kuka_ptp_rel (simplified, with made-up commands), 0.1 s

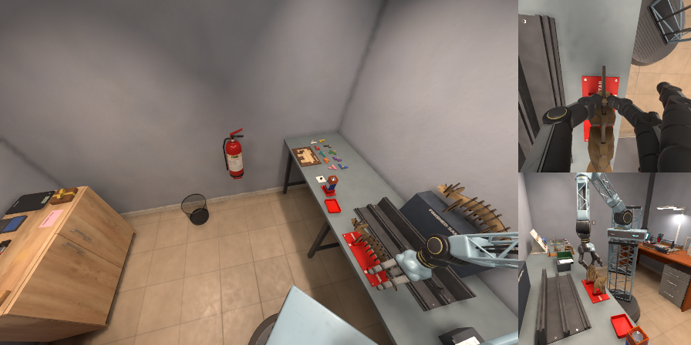R joints 40 42 27 128 -39 24 -119, 519 -129 119, -6 7 -100, -72 69 9, 5, tips 0 -16 175, 30 97 176, 0 13 177, -30 94 177. Torso joints 679. Base. Camera 8 248 978, 59 39 -71, 55 -83 0

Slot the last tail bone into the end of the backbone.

PTP_REL {A1 -0.19, A2 0.04, A3 -0.07, A4 -0.14, A5 0.03, A6 0.28, A7 0.10}
GRIP(0.0)
SET_thumb({thumb_x 0.0, thumb_y -9.0, thumb_z 3.5})
SET_middle({middle_x 0.0, middle_y 13.6, middle_z 7.0})
